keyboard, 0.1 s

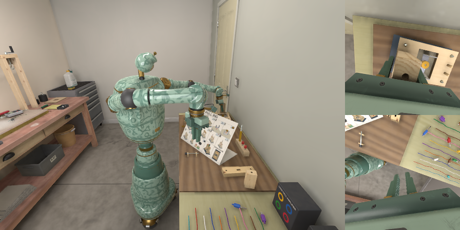R 92 412 637, 0 100 0, 53 0 -85, 17. L 482 652 1526, 25 97 -4, -15 0 -99, 46. Base. Camera 765, -2 41 91, 100 5 0

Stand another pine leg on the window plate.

L> r13
